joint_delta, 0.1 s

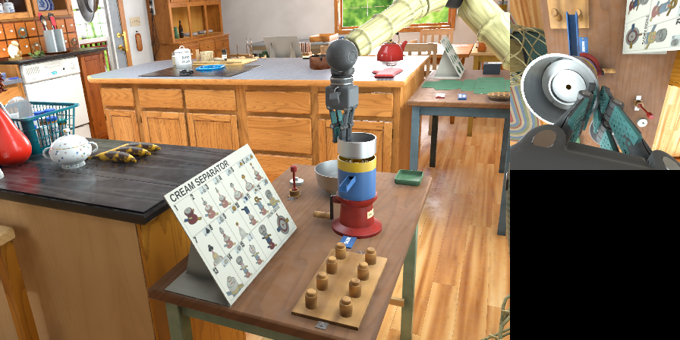R joints 138 30 53 113 -54 -69 -13, 637 -65 282, 0 0 -100, 97 -25 0, 8. Torso joints 527. Base. Camera 206 1205 668, 47 -82 -34, -88 -48 -7

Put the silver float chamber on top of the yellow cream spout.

R499500499500500501500493 B500500500
